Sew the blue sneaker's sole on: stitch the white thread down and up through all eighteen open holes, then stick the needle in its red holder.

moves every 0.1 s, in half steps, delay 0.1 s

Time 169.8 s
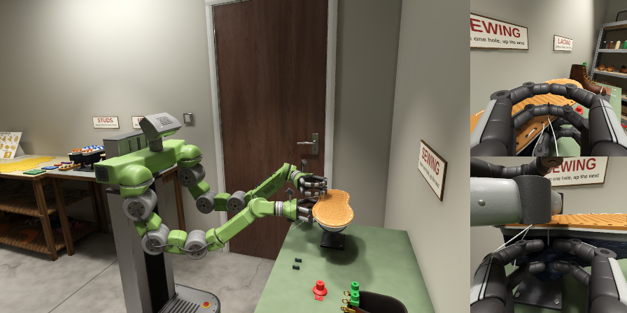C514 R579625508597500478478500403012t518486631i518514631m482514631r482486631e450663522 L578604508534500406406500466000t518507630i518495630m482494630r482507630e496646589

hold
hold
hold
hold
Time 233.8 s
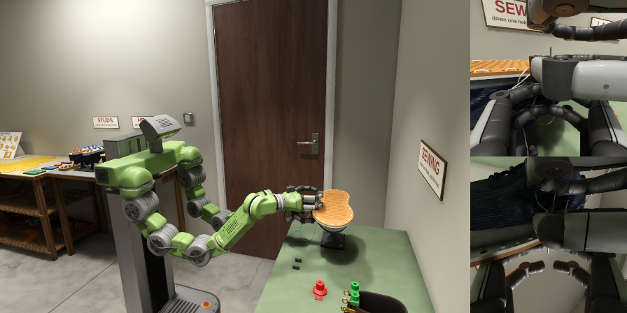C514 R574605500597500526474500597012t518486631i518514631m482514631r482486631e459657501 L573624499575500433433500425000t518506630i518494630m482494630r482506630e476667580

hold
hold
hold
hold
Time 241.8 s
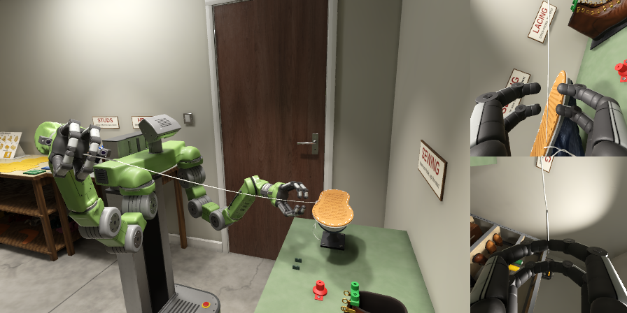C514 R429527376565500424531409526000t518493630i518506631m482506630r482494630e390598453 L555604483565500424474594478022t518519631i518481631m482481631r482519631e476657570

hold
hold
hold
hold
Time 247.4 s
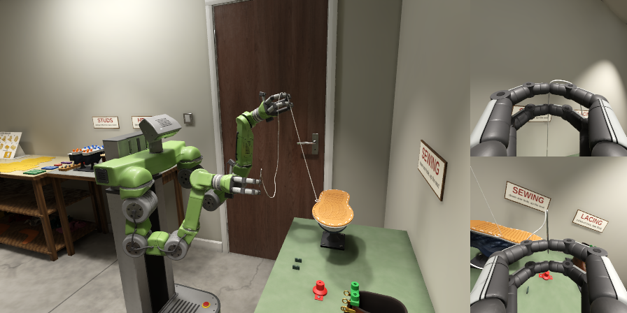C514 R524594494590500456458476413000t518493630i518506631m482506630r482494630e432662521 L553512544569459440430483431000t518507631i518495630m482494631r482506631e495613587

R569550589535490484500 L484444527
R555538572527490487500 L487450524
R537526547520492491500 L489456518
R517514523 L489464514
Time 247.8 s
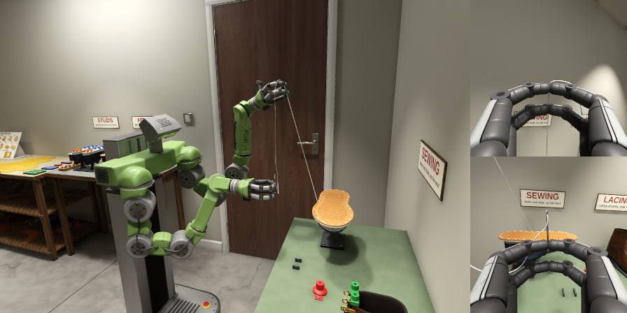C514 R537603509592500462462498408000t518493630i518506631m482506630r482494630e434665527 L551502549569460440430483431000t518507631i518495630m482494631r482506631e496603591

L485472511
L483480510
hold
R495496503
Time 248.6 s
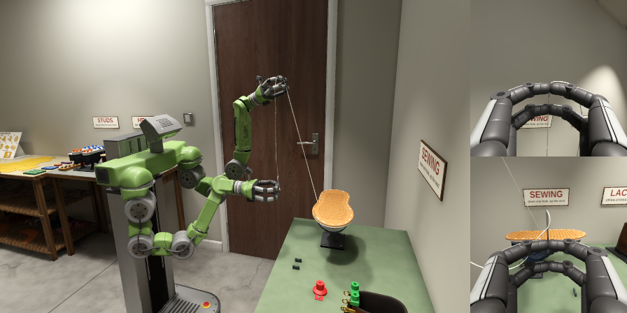C514 R538603510593500462462500407000t518493630i518506631m482506630r482494630e434665527 L551500549569460440430483431000t518507631i518495630m482495631r482506631e496601591

R492496502
hold
hold
hold
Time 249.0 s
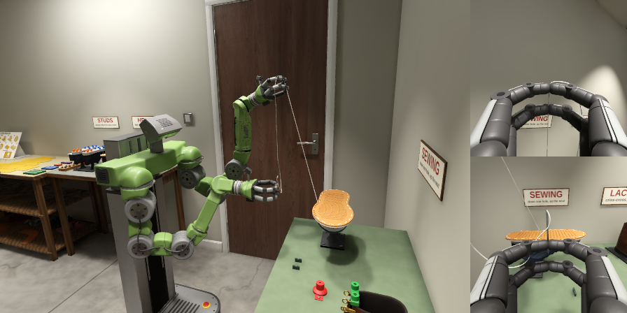C514 R537603510593500462462500407000t518493630i518506631m482506630r482494630e434665527 L551500549569460440430483431000t518507631i518495630m482495631r482506631e496601591

hold
hold
hold
hold
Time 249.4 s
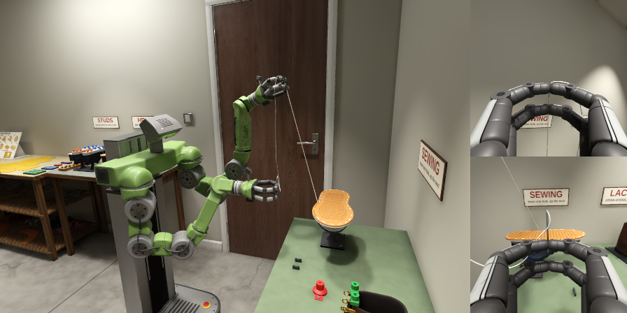C514 R537603510593500462462500407000t518493630i518506631m482506630r482494630e434665527 L551500549569460440430483431000t518507631i518495630m482495631r482506631e496601591

hold
hold
hold
hold
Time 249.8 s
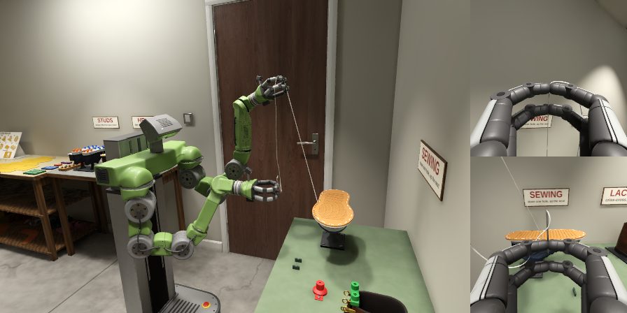C514 R537603510593500462462500407000t518493630i518506631m482506630r482494630e434665527 L551501549569460440430483431000t518507631i518495630m482495631r482506631e496601591

hold
hold
hold
hold
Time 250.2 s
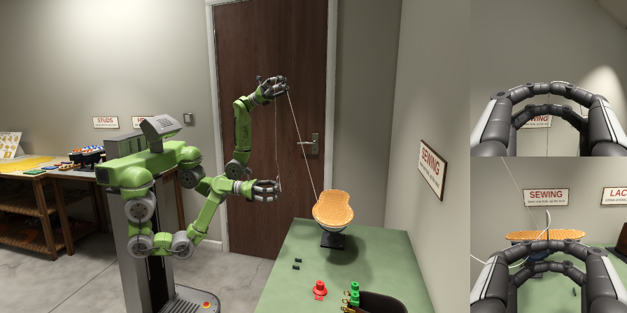C514 R537603510593500462462500407000t518493630i518506631m482506630r482494630e434665527 L551501549569460440430483431000t518507631i518495630m482495631r482506631e496601591

L484504514504500500500
L484528518511498506500
L485560525522498514500
L490594527532498521500
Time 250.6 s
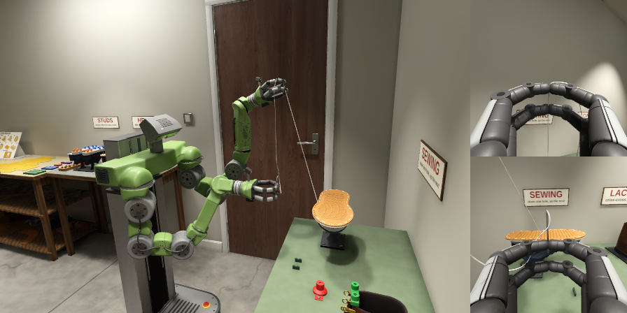C514 R537603510593500462462500407000t518493630i518506631m482506630r482494630e434665527 L550506551571466439431484429000t518507631i518495630m482495631r482506631e494603594

L497620528538498526500
L501628526541500527500
Re502498499 L498628525542500529500e493526528
Re500496500 L497624523542502529500e505524520
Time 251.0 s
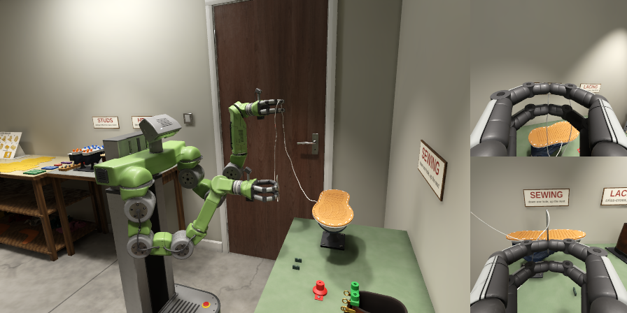C514 R537603510593500462462499407000t518493630i518506631m482506630r482494630e434665527 L549536558575501434435493425000t518507631i518495630m482495631r482506631e491611601

Re500496500 L498620519542502529500e503518512
L500616515542502529500
Re500498500 L502610508540504530500e491506495
L503604501539504533500e492500488
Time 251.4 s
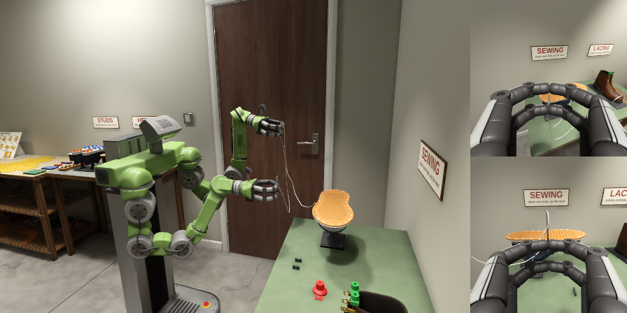C514 R537603510593500462462499407000t518493630i518506631m482506630r482494630e434665527 L549562562570535438433502425000t518507631i518495630m482495631r482506631e491615603

Re503502501 L505600496538504531500t500500499i500501499m500501498r500498498e484496483
R500500500 L505596496536504530500t500508500i500492500m500492499r500507499e477496484
R511504504 L504580498530506526500t500512500i500486500m500486499r500513499
R525508511 L501558502522506519500t500511500i500487500m500487500r500513500
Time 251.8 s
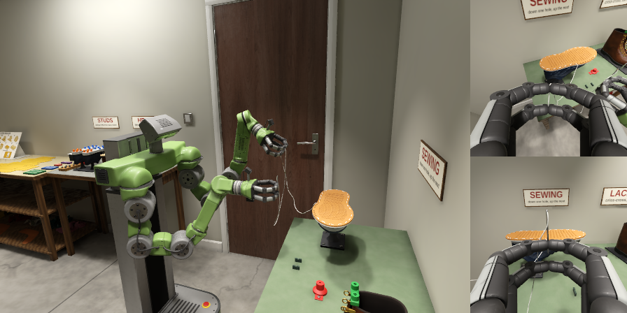C514 R538603510593500462462500407000t518493630i518506631m482506630r482494630e434664527 L551583561558563448430506429009t518514631i518488630m482488630r482511630e487615600

R550520523 L501540506512506512500
R571526531 L501522511501506502500t500496500i500502500m500503500r500498500
R571528531 L500506520483512488500m500505500
R556522525 L500496520464520475500
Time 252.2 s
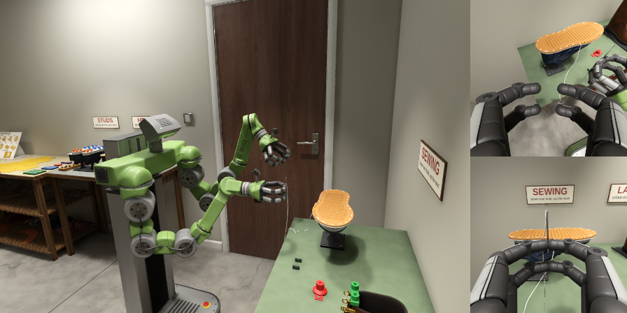C514 R552609516593501462462499407000t518493630i518506631m482506630r482494630e440663530 L551589564554563445426505433015t518515631i518484630m482484630r482516630e486620603

R532512516 L501496497450530468500
R511502506 L504500465446540468500
L508510426448546473500
L510518397453548480500
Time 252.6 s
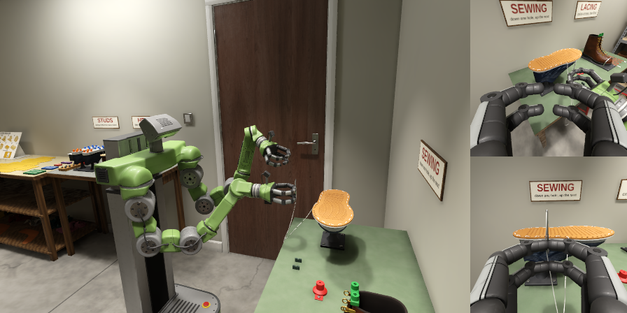C514 R556610518593500462462499407000t518493630i518506631m482506630r482494630e443663530 L552589559548531418413502450012t518514631i518486630m482486630r482514630e491642610

Re500498500 L512520387460546485500e522566466
L511516394467538491500
L506508407476524496500
L501502420488512499500
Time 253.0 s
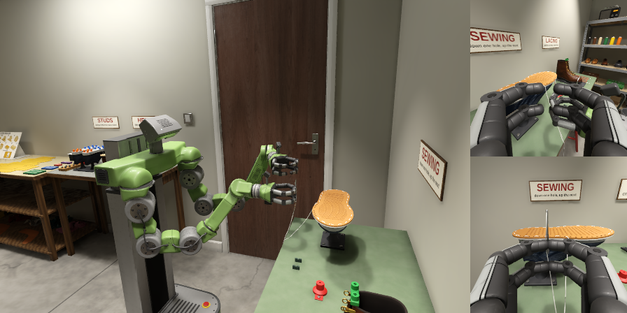C514 R556611518593500462462499407000t518493630i518506631m482506630r482494630e442662530 L554592534521502402402500479012t518514631i518486630m482486630r482514630e494651603

R496498500 L497500442496504500500
L497498464
L499498483
hold
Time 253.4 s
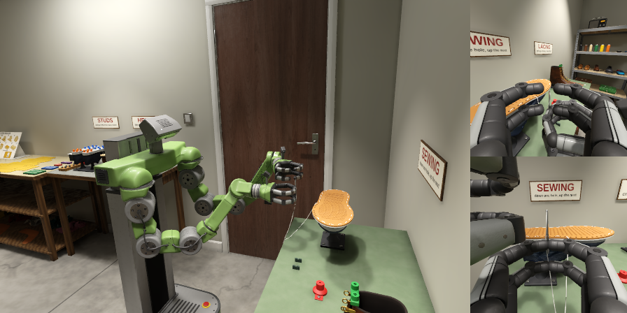C514 R556611518593500462462500407000t518493630i518506631m482506630r482494630e442663530 L554592525519500402402500481012t518514631i518486630m482486630r482514630e494651598

hold
hold
hold
hold
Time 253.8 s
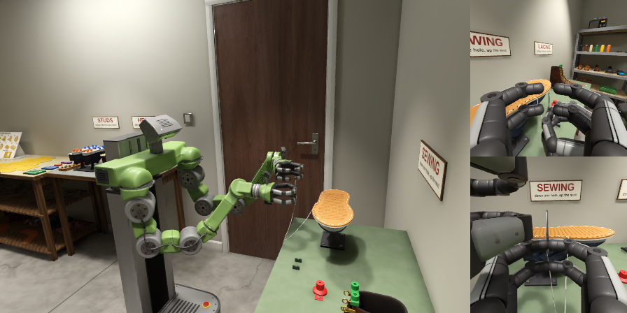C514 R556611518593500462462499407000t518493630i518506631m482506630r482494630e442663530 L554592525519500402402500481012t518514631i518486630m482486630r482514630e494651598

R498500496 L496500495
hold
hold
hold
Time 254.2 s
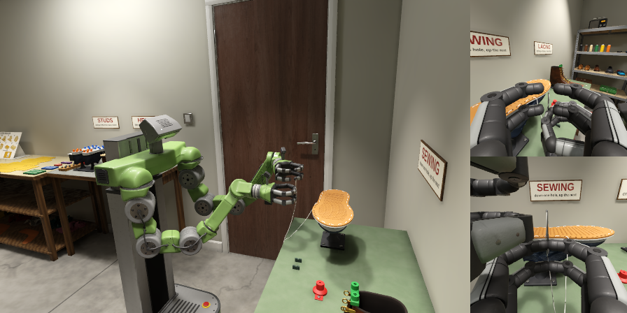C514 R556611518593500462462499407000t518493630i518506631m482506630r482494630e442663530 L554592525519500402402500481012t518514631i518486630m482486630r482514630e494651598

hold
hold
hold
hold
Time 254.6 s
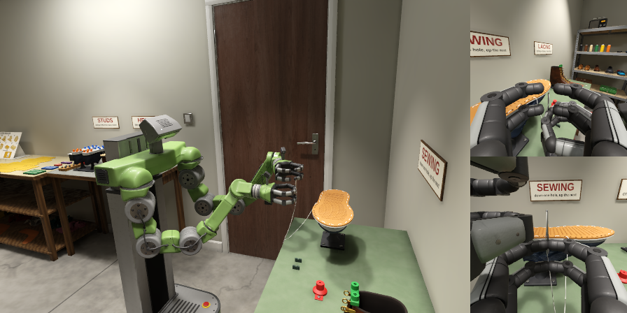C514 R556611518593500462462499407000t518493630i518506631m482506630r482494630e442663530 L554592525519500402402500481012t518514631i518486630m482486630r482514630e494651598

hold
hold
hold
hold
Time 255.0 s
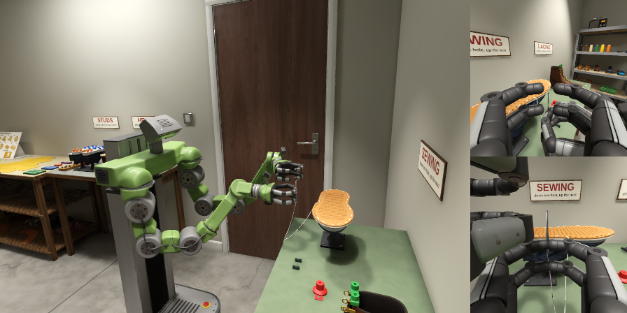C514 R556611518593500462462499407000t518493630i518506631m482506630r482494630e442663530 L554592525519500402402500481012t518514631i518486630m482486630r482514630e494651598

hold
hold
hold
hold
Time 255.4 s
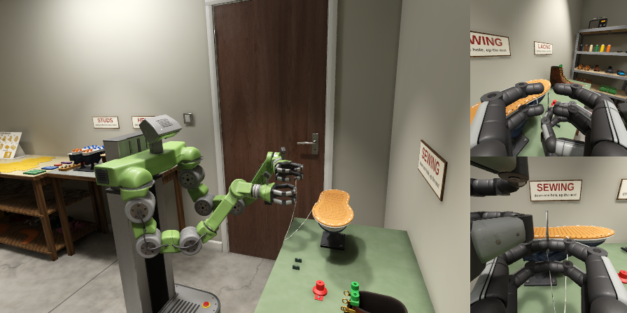C514 R556611518593500462462499407000t518493630i518506631m482506630r482494630e442663530 L554592525519500402402500481012t518514631i518486630m482486630r482514630e494651598

hold
L499498489
L502498479
R499498498 L504498470
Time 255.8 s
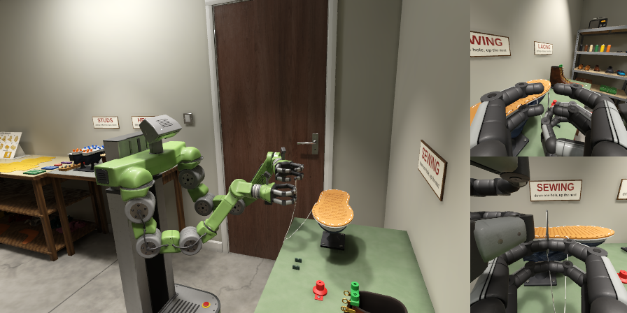C514 R556611518593500462462499407000t518493630i518506631m482506630r482494630e442663530 L555592523519500402402499481012t518514631i518486630m482486630r482514630e495651597

L504498465
L502498471500500500500
L501500482
L499498494
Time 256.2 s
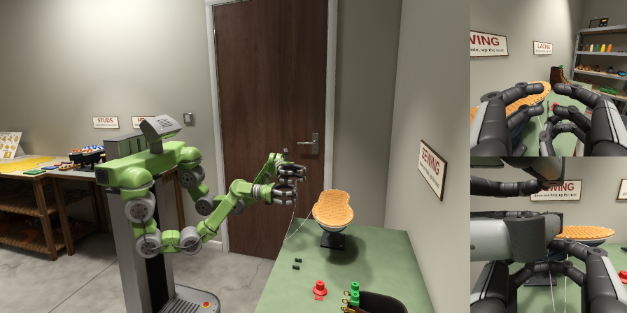C514 R557611517593500462462499407000t518493630i518506631m482506630r482494630e442663530 L556592517519500402402499481012t518514631i518486630m482486630r482514630e495650594

L497498497
hold
Lt500498500i500502500m500502500r500498500
Lt500496500i500505500m500504500r500496500
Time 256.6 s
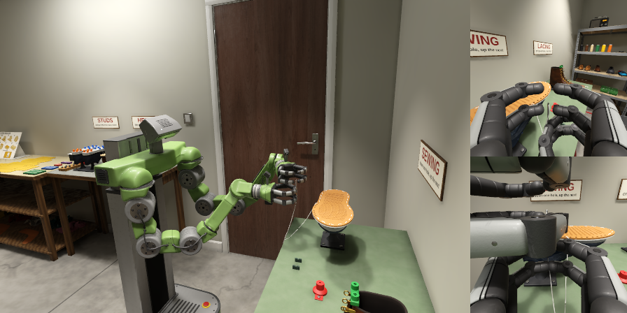C514 R557611518593500462462499407000t518493630i518506631m482506630r482494630e442663530 L556592517519500402402499481011t518513631i518486630m482486630r482514630e495650593

Lt500496500m500504501r500496501
Lt500496500i500505500m500504500r500496500
Lt500496500i500505500m500505500r500495500
Lt500496500i500505500m500505500r500495500
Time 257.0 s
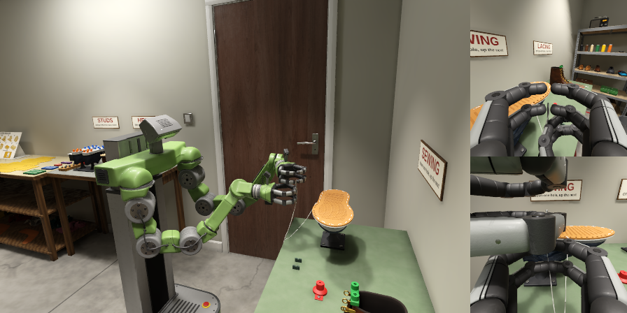C514 R557611518593500462462499407000t518493630i518506631m482506630r482494630e442663530 L556592517519500402402499481000t518508631i518492630m482491631r482509630e495650593

Lt500496500i500504500m500505500r500495500
L496498502t500498498i500503498m500503498r500497498
Lt500496497i500506496m500506496r500494496
L497498503i500507496m500507496r500494496
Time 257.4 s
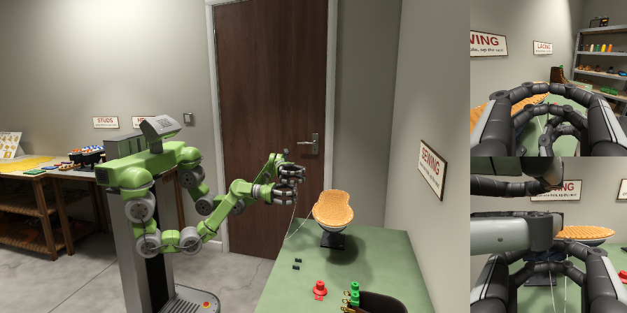C514 R557611518593500462462500407000t518493630i518506631m482506630r482494630e442663530 L556592517519500402402499481000t518506631i518494631m482493631r482507631e495650594

Rm500495497 Lm500506497
Rt500500499i500498498m500498498r500502498 Lr500494497
Rt500496500i500504499m500504499r500496499
Rt500493500i500508500m500507500r500492500
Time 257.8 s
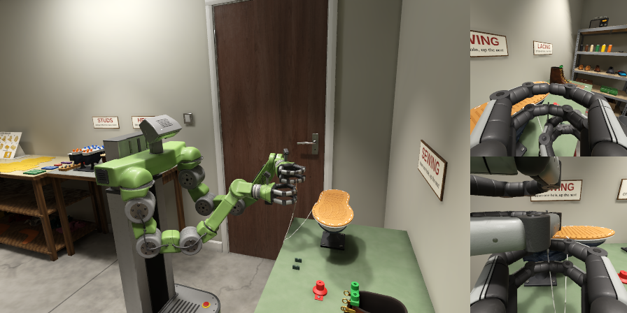C514 R557611518593500462462499407000t518493630i518506630m482506630r482494630e442663530 L556592517519500402402499481000t518506630i518494630m482494631r482506631e495650594

Rt500494501m500507501
hold
hold
hold
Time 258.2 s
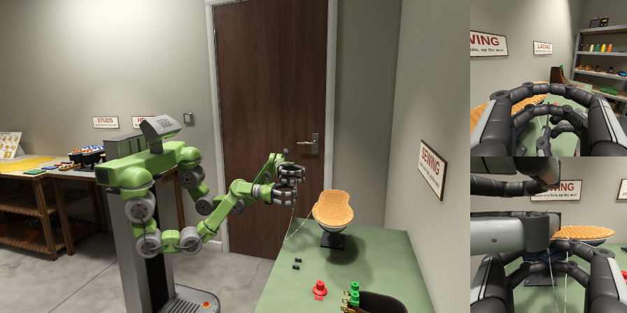C514 R557611518593500462462499407011t518486631i518513630m482513631r482487630e442663530 L556592517519500402402499481000t518506630i518494630m482494631r482506631e495650594

R496498500
R490498502
R480500505
R467504504
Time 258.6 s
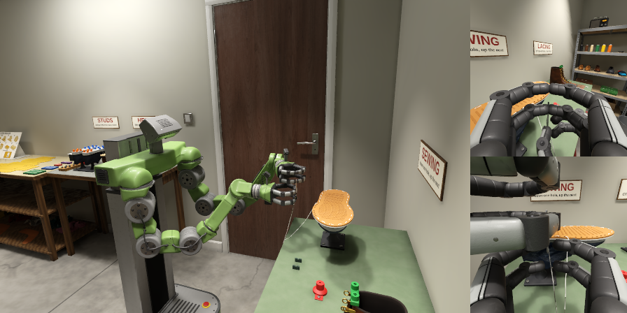C514 R555611518593500462462500407012t518486631i518514631m482514631r482486630e441663530 L556592517519500402402499481000t518506630i518494630m482494631r482506631e495650594

R454510497 L500498500
R453522475 L504496498
R461536449 L505496497
R482542427 L505496497
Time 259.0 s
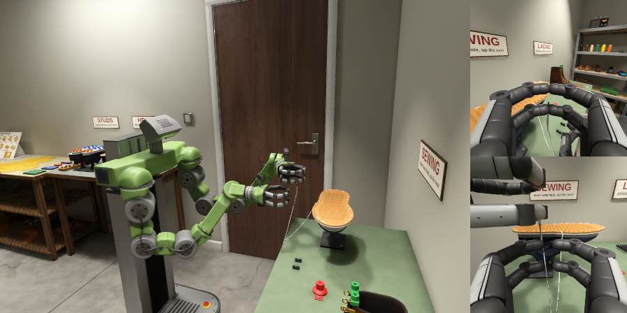C514 R546616513593500463463499407012t518486631i518514631m482514631r482486630e433669527 L557592517519500402402500481000t518506630i518494630m482494631r482506631e496649594

R504542417 L505498497
R535534422 L505496497
R564524438 L505496497
R581512452 L510496493499500498500
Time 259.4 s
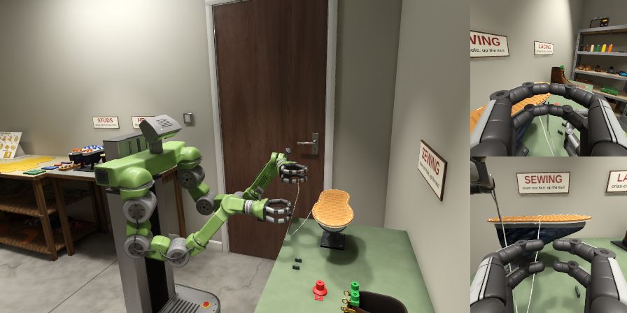C514 R553623497593500462462499407012t518486631i518514631m482514631r482486630e434671521 L558591517519500402402500481000t518506630i518494630m482494631r482506631e497648593

R586506467 L516496482
R571502487 L523496463
R553500506 L529498447
R534498517 L533498438
